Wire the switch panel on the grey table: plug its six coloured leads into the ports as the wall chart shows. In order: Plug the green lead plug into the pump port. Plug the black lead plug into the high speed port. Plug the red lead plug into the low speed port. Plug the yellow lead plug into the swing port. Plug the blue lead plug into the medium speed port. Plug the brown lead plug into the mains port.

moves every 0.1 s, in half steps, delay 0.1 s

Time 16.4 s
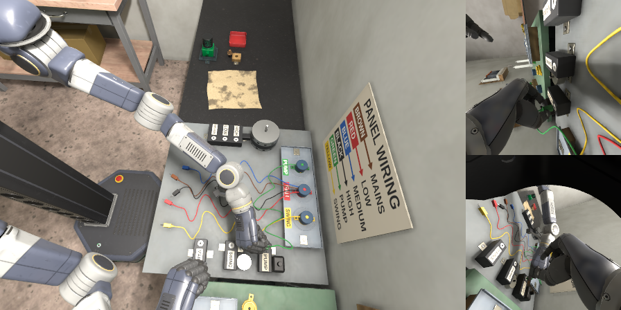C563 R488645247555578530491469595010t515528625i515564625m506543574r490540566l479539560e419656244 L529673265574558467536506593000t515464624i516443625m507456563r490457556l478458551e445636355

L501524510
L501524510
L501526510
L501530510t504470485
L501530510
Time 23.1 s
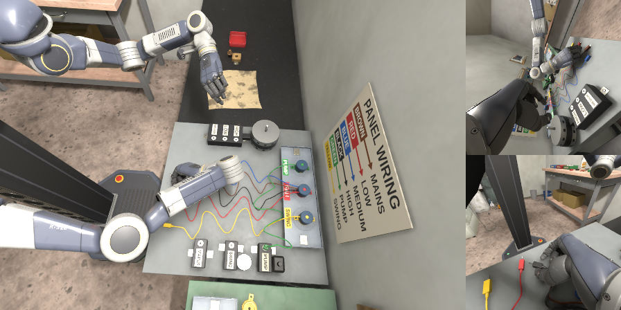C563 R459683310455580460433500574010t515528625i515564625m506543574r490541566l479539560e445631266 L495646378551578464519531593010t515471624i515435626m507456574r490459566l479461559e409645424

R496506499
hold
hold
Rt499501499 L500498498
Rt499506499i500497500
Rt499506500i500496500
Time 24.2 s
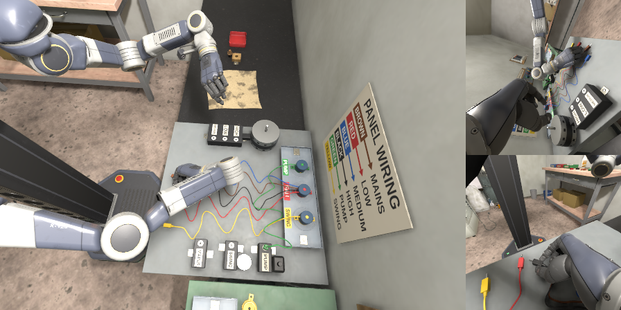C563 R459685310456580459433500574002t516534625i516559626m506543574r490541566l479539560e445631267 L496646378551578464519531593010t515471624i515435626m507456574r490459566l479461559e409644424

Rt499509497i501492497m500500498r500500498l500500498
Rt500514495i502487495m500500497r500500497l501500497
Rt500515495i502486495m500500497
R498498500502500500500t500516495i503485495m500500497r500500497l501501497
R500484502507500493500m500500497r500500497
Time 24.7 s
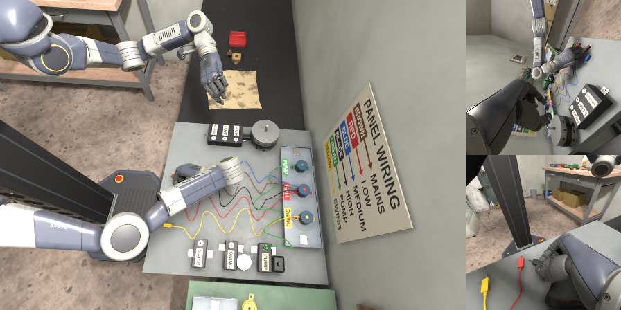C563 R459685310456580459433500574000t517535625i516558625m506544572r490540564l479539557e445631266 L496646378551578464519531593010t515471624i515435626m507456574r490459566l479461559e409644424

R505464505514500484500t500513496i502488496m500500497l500500498
R517450516522502474500t500508497i500491497m500500497r500500497l500500498
R529444530529502467500t501506498i500493498m500500497l500500498e507480465
R543446544533502463500t501507498m500500497r499501498l500501498
R552452553535502460500t501508497i501492497m500501498
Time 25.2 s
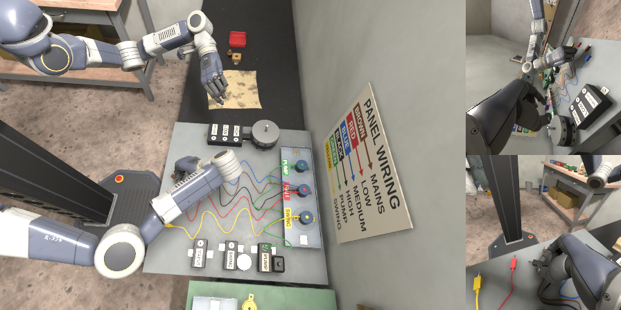C563 R464676315471592473433501574001t515535625i516558626m506544567r491540559l479540554e445629258 L495646378552578464519531593010t515471624i515435626m507456574r490459566l479461559e409644424

R555460556536502458500t501508498i501493498
R557466556536502458500i501492498r500501499
R559472558536502458500t502510497i502491497m500500499l500501499
R560478560536502458500t502511497i502489496r500501498e498504500
R560484560536500458500t502512496i502488495m500500498e496510501
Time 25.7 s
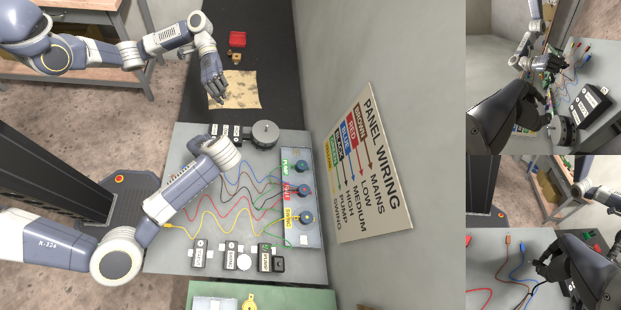C563 R481666332508599506435501576001t516535625i516558626m507545565r490542558l478541552e446627256 L495646378551578464519531593010t515471624i515435626m507456574r490459566l479461559e409644424

R560490560536502456500t501514495i502487495r500501499l500500499e493520505
R560496562538502456500t501515495i502485495r500501499e490528512
R558502560538502458500
R550512551535502460500
R538518541531502463500
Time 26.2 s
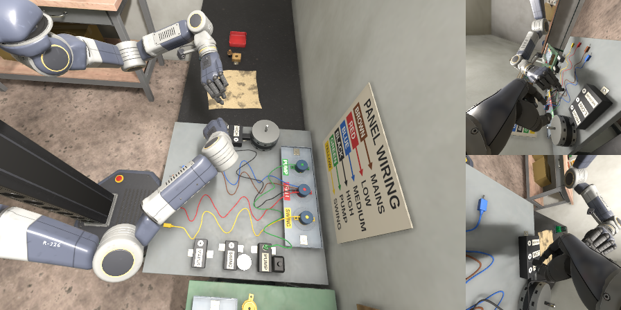C563 R499663350545581537436500577000t516536624i516558626m507545563r490543556l478542551e444632258 L495646378552578464519531593010t515471624i515435626m507456574r490459566l479461559e409644424

R524526527524502470500
R512528512517500479500
R505516503510500488500t501513496i502487495
R500506500t501508498i501492497
Rt501507498i501493497m500500501
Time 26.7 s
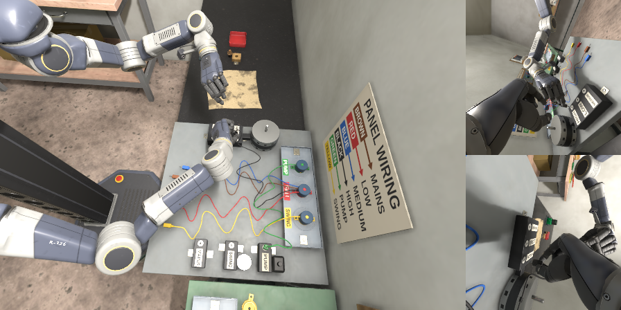C563 R507668357562560550437500578001t516536624i516558626m507545563r490543556l478542551e438642261 L496646378551578464519531593010t515471624i515435626m507456574r490459566l479461559e409644424

Ri501493498r500500501l501500501
Rm500500502
Rr500499501
hold
hold
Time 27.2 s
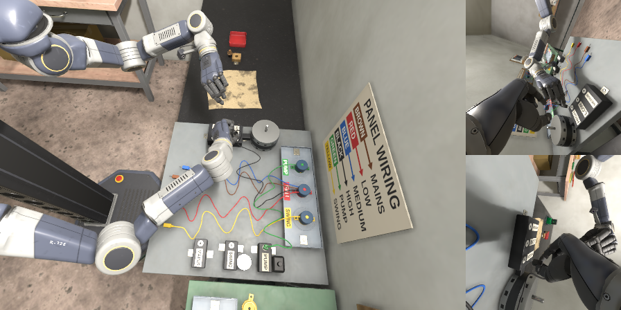C563 R507668357562560550437500578001t516535625i516558626m507545565r490543557l479542552e438642261 L496646378551578464519531593010t515471624i515435626m507456574r490459566l479461559e409644424

hold
R498500498496500503500t501511497i502488496r500500501l500499501
R500502498493500505500t502516495i503484494r500501500
R500504498m500500499r500501499l500500499
R498506498t502516494i503483493m500500498l500501499
R498508498498500500500l500501499
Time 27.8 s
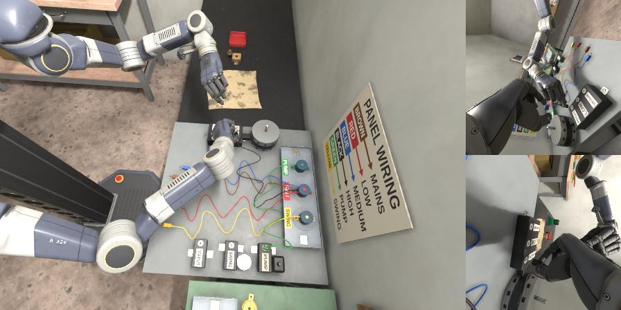C563 R507669357561563548437501578000t517536625i516558626m507545564r490543557l478541552e439641262 L496646379551578464519531593010t515471624i515435626m507456574r490459566l479461559e409644424

R498508498r499500499
R498508498
R498510498
hold
Rt502518494i503482493
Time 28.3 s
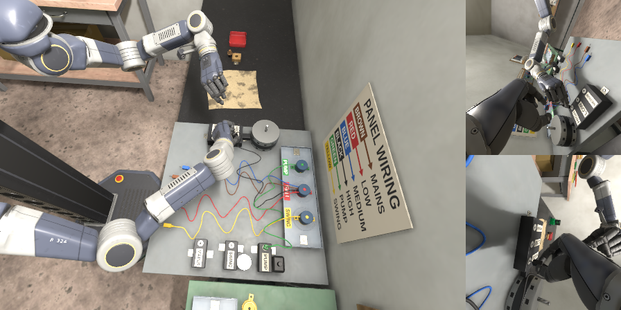C563 R507671357561563548437501578000t516536624i516557625m507545563r489543556l478542551e439641262 L495646378552578464519531593010t515471624i515435626m507456574r490459566l479461559e409644424

Rt503521492i504479491
Rt503525490i504476489
Rt504528488i506473487
Rt504532485i506469484
R499506496t505533484i507468483
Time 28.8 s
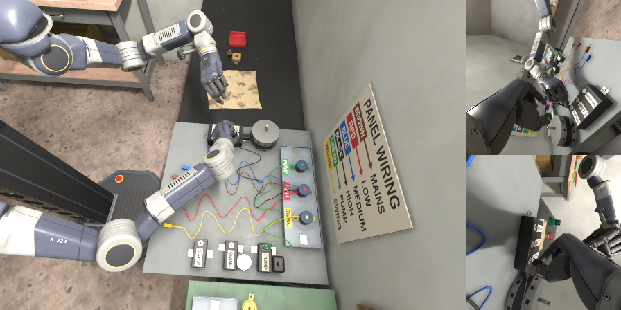C563 R507671357561563548437501578000t516536624i516557625m507545563r489543556l478542551e438641262 L495646378552578464519531593010t515471624i515435626m507456574r490459566l479461559e409644424

R499510496
R501512494
R501514494500500502500
R503516493
R503518493
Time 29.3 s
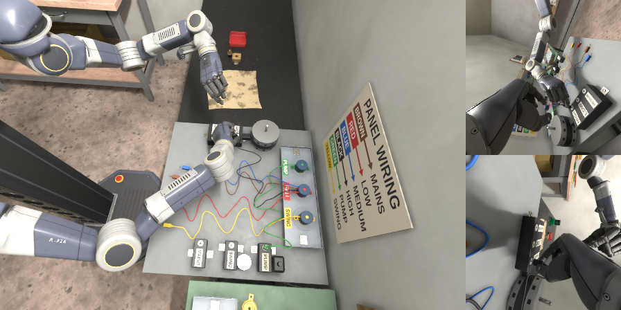C563 R507672357561563549437500578000t516537624i516558626m507545563r489543556l478542551e438642263 L495645379552578464519531593010t515471624i515435626m507456574r490459566l479461559e409644424

R503520493
R503522491
R503524491
R503528491
R505530493498500502500t504532484i507467482
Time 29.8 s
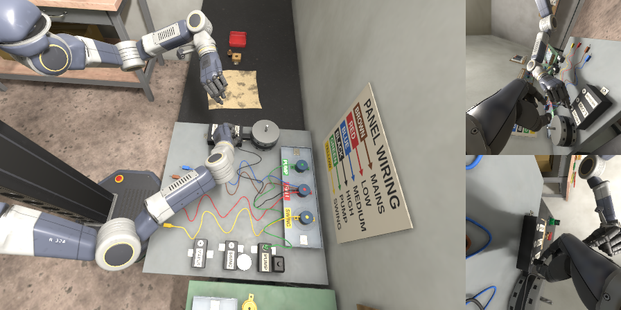C563 R508673357561562550437500578000t515537624i516558626m507545563r489543556l478542551e438642263 L495645379552578464519531593010t515471624i515435626m507456574r490459566l479461559e409644424

R505532491
R505536491
R507536491
R507534491
hold
